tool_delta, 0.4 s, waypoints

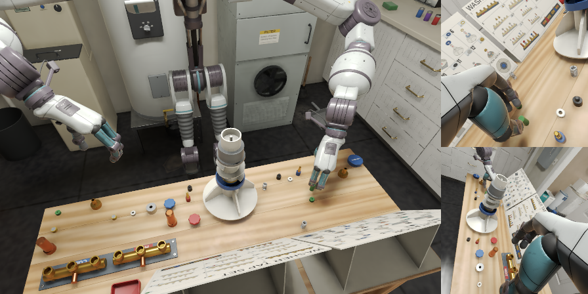R -336 503 488, 1 100 0, 95 -1 -32, 84, tips 21 6 153, 33 110 155, 9 110 154. L 334 764 582, -1 100 0, 30 0 96, 26, tips 21 -35 153, 33 -81 155, 9 -81 154. Camera 835, -1 72 70, 100 2 0

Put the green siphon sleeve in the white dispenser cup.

R500500500500500500501t500500500i500500500m500501500 L497500536500500499499t500500500i500501500m500501500
